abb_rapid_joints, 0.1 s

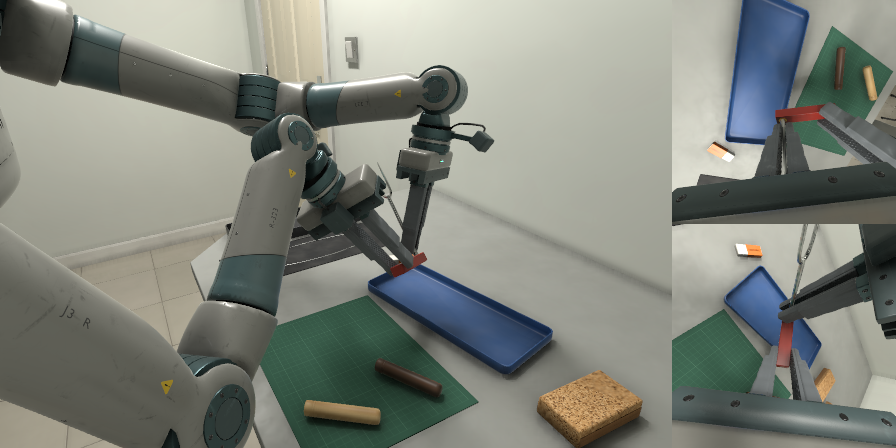R joints 25 -6 -46 108 -19 -107 164, 600 32 130, 61 -11 -79, 62 -55 55, 21. L joints 64 16 -64 69 -107 104 -3, 651 88 123, -24 -7 -97, -75 -62 23, 8. Torso joints 806. Camera 320 -512 476, 29 86 -41, 94 -34 -6
T_ROB_R: MoveAbsJ [25.2,-6.4,-45.7,107.8,-18.6,-107.0,163.8], vmax, fine, tool0;
T_ROB_R: g_MoveTo 20.8;
T_ROB_L: MoveAbsJ [63.9,15.6,-63.5,69.5,-107.4,103.9,-2.9], vmax, fine, tool0;
T_ROB_L: g_MoveTo 7.7;
Set_torso [806.3];

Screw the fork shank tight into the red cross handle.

T_ROB_R: MoveAbsJ [25.2,-6.4,-45.7,107.9,-18.6,-107.0,163.7], vmax, fine, tool0;
T_ROB_R: g_MoveTo 0.0;
T_ROB_L: MoveAbsJ [64.0,15.5,-63.5,69.3,-107.3,103.9,-3.0], vmax, fine, tool0;
T_ROB_L: g_MoveTo 17.7;
